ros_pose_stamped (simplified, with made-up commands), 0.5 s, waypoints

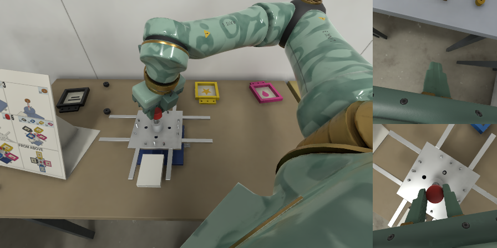R 441 -214 169, 34 1 -94, 2 -100 0, 28. L 358 518 171, 30 30 -90, 71 -71 0, 0. Base. Head -43 49. Camera 147 -53 491, 48 -45 -76, -68 -73 0
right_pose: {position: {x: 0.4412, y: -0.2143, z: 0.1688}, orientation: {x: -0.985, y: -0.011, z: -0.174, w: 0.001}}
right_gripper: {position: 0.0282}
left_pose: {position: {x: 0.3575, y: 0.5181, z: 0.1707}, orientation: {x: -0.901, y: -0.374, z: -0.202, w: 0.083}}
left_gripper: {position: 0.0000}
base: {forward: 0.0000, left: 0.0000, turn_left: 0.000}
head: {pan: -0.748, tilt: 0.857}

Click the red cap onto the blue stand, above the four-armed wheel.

right_pose: {position: {x: 0.4490, y: -0.2138, z: 0.1609}, orientation: {x: -0.985, y: -0.011, z: -0.174, w: 0.001}}
right_gripper: {position: 0.0000}
left_pose: {position: {x: 0.3575, y: 0.5184, z: 0.1705}, orientation: {x: -0.901, y: -0.374, z: -0.202, w: 0.083}}
left_gripper: {position: 0.0004}
base: {forward: -0.0001, left: 0.0001, turn_left: 0.000}
head: {pan: -0.747, tilt: 0.857}
